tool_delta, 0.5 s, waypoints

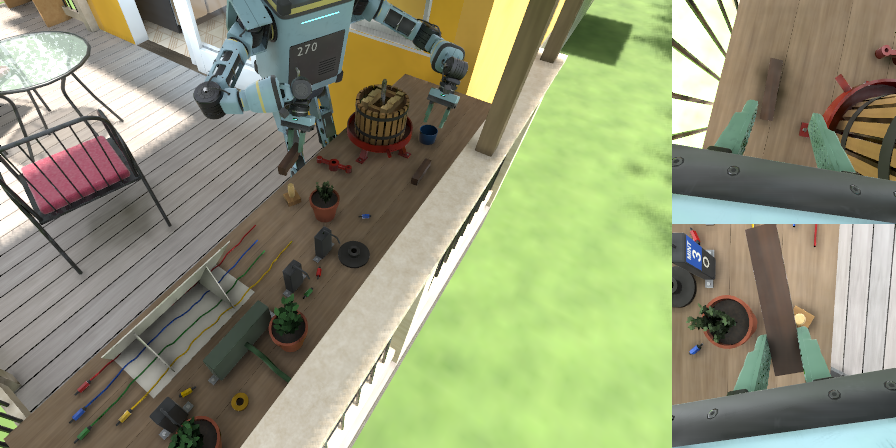R -146 909 1084, -14 90 -40, -94 1 35, 29. L 393 938 1276, -29 87 -41, -84 -2 55, 56. Base. Camera 1168, 0 78 63, 100 0 0

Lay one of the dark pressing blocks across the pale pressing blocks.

R460465414506500488471 L445480606502499499500
